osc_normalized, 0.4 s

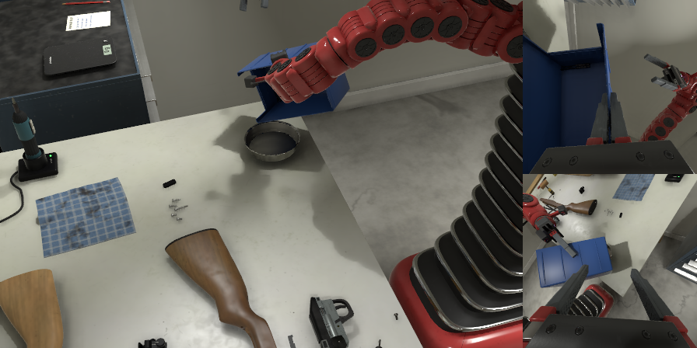R 634 -364 1217, 29 56 -77, 46 -79 -40, 80. L 609 -190 1149, -22 -92 -33, 21 -37 90, 3. Camera 983 1198 2043, -16 -73 -67, -97 26 -5

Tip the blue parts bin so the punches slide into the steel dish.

[0.001, 0.002, 0.000, 0.000, 0.000, 0.000, -1.00, -0.033, 0.004, -0.015, -0.041, 0.039, 0.025, 0.97]
